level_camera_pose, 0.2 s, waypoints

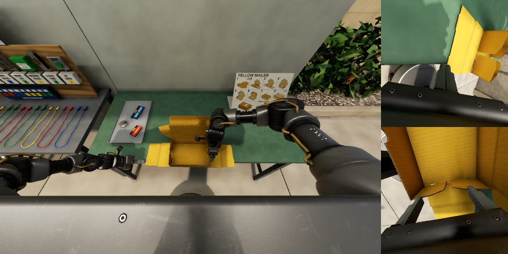R 119 723 306, 0 100 -3, -3 3 100, 98. L -308 797 270, 67 70 23, 72 -69 -1, 0. Base. Head 0 56. Camera 811, 0 83 56, 100 0 0
R530681327500600497497503600098 L423699317567570523572431499000 B500500500 E500500

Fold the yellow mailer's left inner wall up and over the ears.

R530681327500600498497502600090 L422699315567571523573431499005
